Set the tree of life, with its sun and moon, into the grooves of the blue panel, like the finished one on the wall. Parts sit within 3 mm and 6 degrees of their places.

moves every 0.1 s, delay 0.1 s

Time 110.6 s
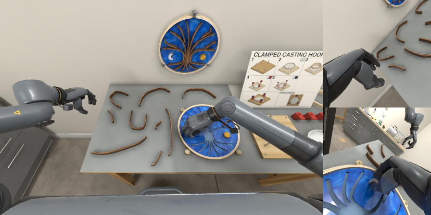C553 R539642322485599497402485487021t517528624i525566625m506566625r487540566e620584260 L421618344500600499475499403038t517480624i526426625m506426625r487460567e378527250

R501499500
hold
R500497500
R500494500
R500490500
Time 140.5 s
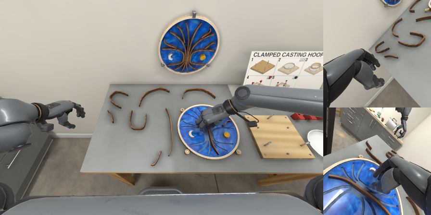C553 R550635330493600499401493492015t517531623i525562625m506562624r487540567e624541277 L414618327500600499475499403038t517480624i526426625m506426625r487460567e382519234

R453500529500493500500
R453500530500493500500e473516542
R453499529501493500500e469513540
R455499528501494500500e466514536
R461500524500495500500e468513529
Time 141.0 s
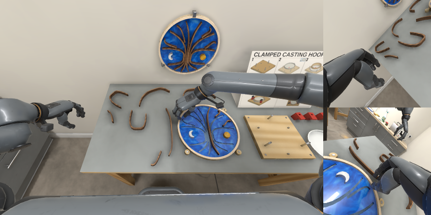C553 R527635344493600498402493479015t517531623i525562625m506562624r487540567e612548296 L414617327500600499475499403038t517480624i526426625m506426625r487460567e382519234

R469500520500495501500e471510523
R478500514501497501500e481506514
R487499508501498500500
R495499503
hold
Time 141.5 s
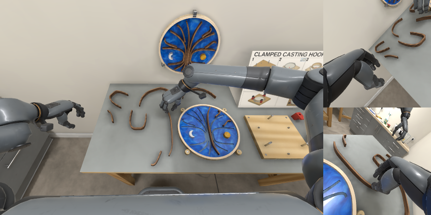C553 R514634353493600497404493473015t517531623i525562625m506562624r487540567e598553308 L414617327500600499475499403038t517480624i526426625m506426625r487460567e382519234

R500500500
hold
R500501500
R501504500
R501508501
R500514501
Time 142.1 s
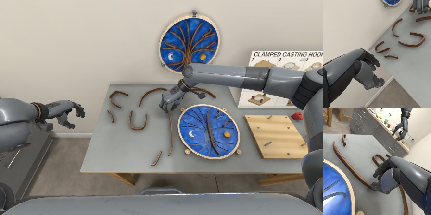C553 R514635353493600497404493473015t517531623i525562625m506562624r487540567e598554308 L414617327500600499475499403038t517480624i526426625m506426625r487460567e382519234

R500518501
R500517501
R500514500
R500510499
R500505499
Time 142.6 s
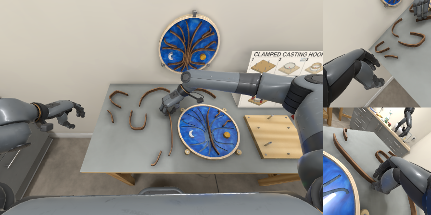C553 R514644353493600497404493473015t517531623i525562625m506562624r487540567e596559308 L414617327500600499475499403038t517480624i526426625m506426625r487460567e382519234

R500502500
hold
hold
hold
Rt500504500i500495500m500496500
hold
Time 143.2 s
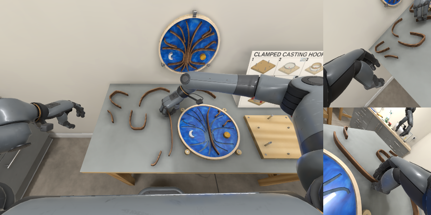C553 R514645353493600497404493473014t517531623i525562625m506562624r487540567e596560308 L414617327500600499475499403038t517480624i526426625m506426625r487460567e382519234

Ri499495500m500496501
Rt500504501i499494500m500496501
Rt500504500i499494500m500495500
Rt500503500i500497500m500494500
Rt501507497i500496498m500497498
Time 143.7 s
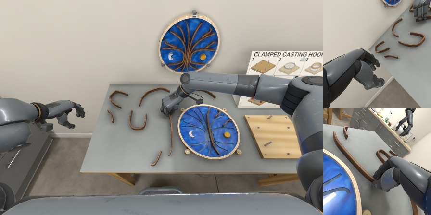C553 R514645353493600497404493473003t517536624i524555626m506556625r487540567e596560308 L414617327500600499475499403038t517480624i526426625m506426625r487460567e382519234

Rt502518493i499491496m500493496r500500497
Rt504528488i499486494m500489493
Rt504529487i499484493m500487493r500500497
R500500500t504529487r500500497
Rr500500497
Rr500500497
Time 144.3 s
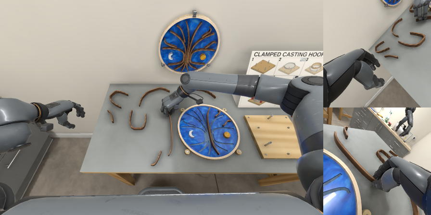C553 R514645353493600497404493473000t516538623i524554625m506555624r487540562e596560308 L414617327500600499475499403038t517480624i526426625m506426625r487460567e382519234

Rr500500497
hold
R500498500r500501497
R500493500
R500488500
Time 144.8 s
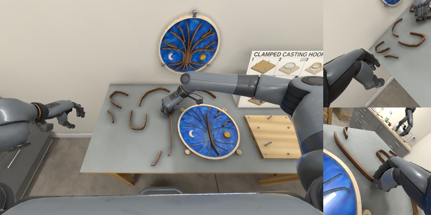C553 R514645353493600497404493473000t516538623i524555625m506555624r487541559e596560308 L414617327500600499475499403038t517480624i526426625m506426625r487460567e382519234

R500484499r500501499e503488500
R503479499
R509474500
R522477500
R538484500
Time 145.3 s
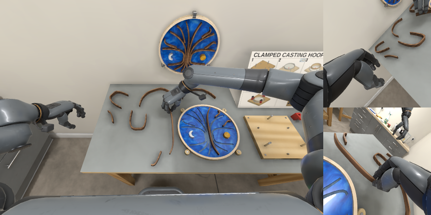C553 R516635353493600498404493473000t516538623i524555625m506555624r487542557e599554307 L414618327500600499475499403038t517480624i526426625m506426625r487460567e382519234

R549492500e524492481
R554497500e522492481
R553500500e519494482
R552501501e517497482
R546504501499499500500e513499485
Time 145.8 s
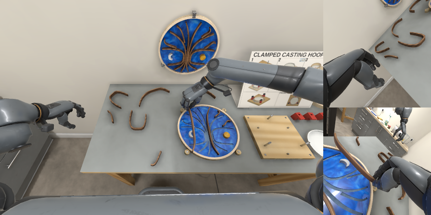C553 R541631353493600498404493473000t516538623i524555625m506555624r487542557e611549297 L414618327500600499475499403038t517480624i526426625m506426625r487460567e382519234

R537510500e508502490
R525513500e503504496
R512512500
R504509500
R500504500
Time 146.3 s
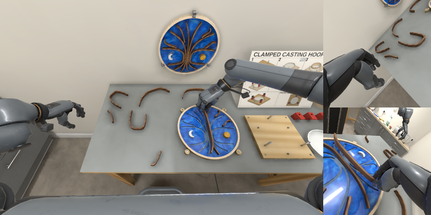C553 R559636353493600497404492472000t516538623i524555625m506555624r487542557e615551292 L414618327500600499475499403038t517480624i526426625m506426625r487460567e382519234

hold
hold
hold
R499501500
R498502501499500499500
R498504501
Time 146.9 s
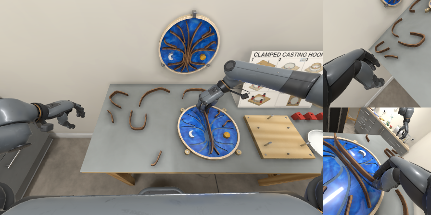C553 R558637353493600497404492472000t516538623i524555625m506555624r487542557e614551293 L414618327500600499475499403038t517480624i526426625m506426625r487460567e382519234

R499504501499501499500
R500505500
R500505500
R501505500
R501505500
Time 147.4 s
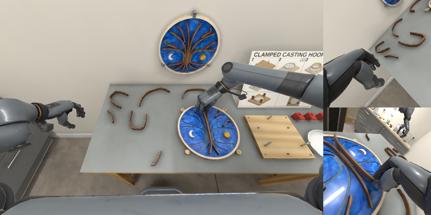C553 R558639354494600496404493473000t516538623i524555625m506555624r487542557e614553294 L414618327500600499475499403038t517480624i526426625m506426625r487460567e382519234

R501505500
R501505500
R501505500
R501505500
R500505500
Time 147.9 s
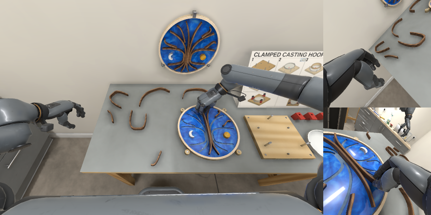C553 R559642354494600496404493473000t516538623i524555625m506555624r487542557e613554294 L414618327500600499475499403038t517480624i526426625m506426625r487460567e382519234

R500505500
hold
R500501500t506528487i499483492r500501500
R500500500
hold
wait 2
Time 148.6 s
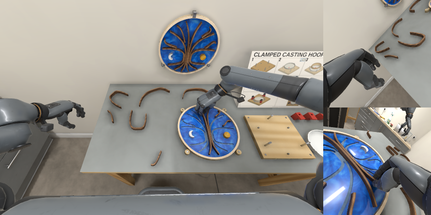C553 R559644354494600496404493473000t517538623i524554625m506555624r486543557e613555295 L414618327500600499475499403038t517480624i526426625m506426625r487460567e382519234

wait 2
Rt503516494i499491496m500493496
Rt500502500i500499500m500499500
Rt500499500i500501500m500501500
Rt500499500i500501500m500501500
Rt500498499i500502499m500502499
Rt500498500i500502500m500502500
Rt500494500i501507500m500506500r500499503
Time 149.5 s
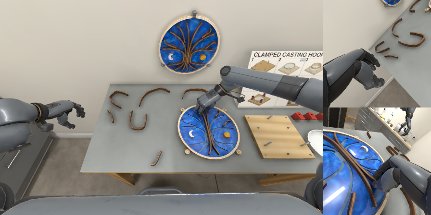C553 R559643354494600496404493473005t517535623i524557625m506557624r486543557e613555295 L414618327500600499475499403038t517480624i526426625m506426625r487460567e382519234

Rt500493500i501505500r500499505
Rt500493500r500499505
Rt500495500m500501500r500499505
Rr500499505
Rt500498501r500499504
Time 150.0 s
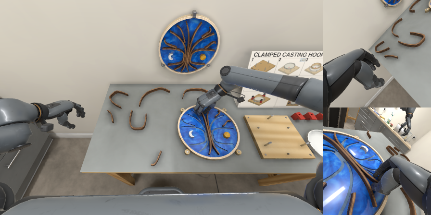C553 R559643354494600496404493473017t517529623i525563625m506563625r487541563e613555295 L414618327500600499475499403038t517480624i526426625m506426625r487460567e382519234

hold
R501500500t500499501
R502500501
hold
R501498501t500500501
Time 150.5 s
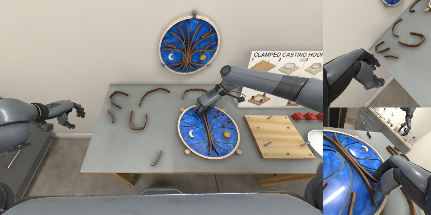C553 R559643354494600496404493473018t517528624i525563625m506563625r487541566e613555295 L414618327500600499475499403038t517480624i526426625m506426625r487460567e382519234

R500495500t500501500
R500492500t500502500
R500489500t500503499
R500488500
R500489500
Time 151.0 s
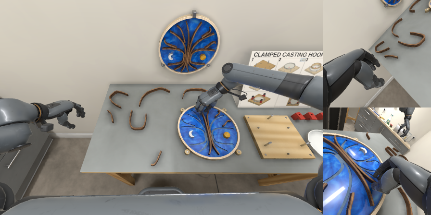C553 R559639354494600496404493473015t517531624i525563625m506563625r487541566e614553294 L414618327500600499475499403038t517480624i526426625m506426625r487460567e382519234

R500493500
R500497500
hold
hold
R494497501500501500500
R487494504500502500500
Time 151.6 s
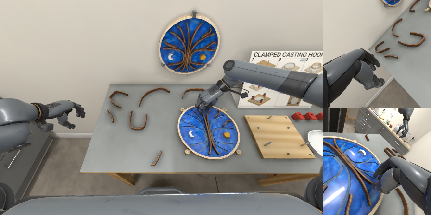C553 R559637354494600496404493473015t517531623i525563625m506563625r487541566e614552293 L414618327500600499475499403038t517480624i526426625m506426625r487460567e382519234

R474494508500505500500
R462497512500508500500e489499512
R452499515501510500500e483500518
R446499516501510500500e480503519
R444500516501511500500e476504521
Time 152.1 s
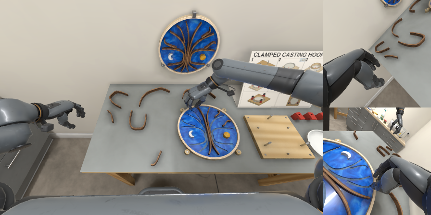C553 R543635359494600497401494484015t517531623i525563625m506563625r487541566e609552299 L414618327500600499475499403038t517480624i526426625m506426625r487460567e382519234

R445500517501511500500e473502522
R445500517501511500500e470501521
R445499517501512500500e468501520
R445499518501512501500e465499519
R444501517501511501500e460500519
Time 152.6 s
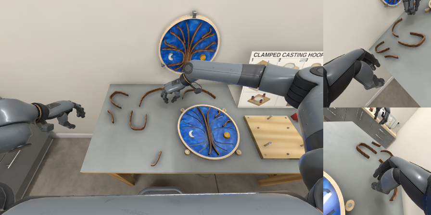C553 R512635369494600498400494505015t517531623i525563625m506563625r487541566e593554311 L414618327500600499475499403038t517480624i526426625m506426625r487460567e382519234

R444500517501511501500e457497517
R446500517501511500500
R452499516502510500500
R460500512502508501500
R472500509501506501500
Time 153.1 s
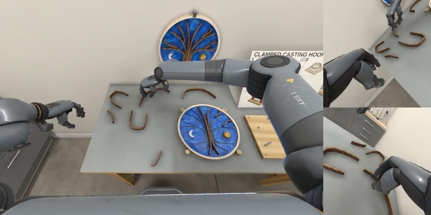C553 R483635378494600500403494525015t517531623i525563625m506563625r487541566e570553319 L414617327500600499475499403038t517480624i526426625m506426625r487460567e382519234

R483500506501504500500
R493500503501502500500
R498500501
hold
hold
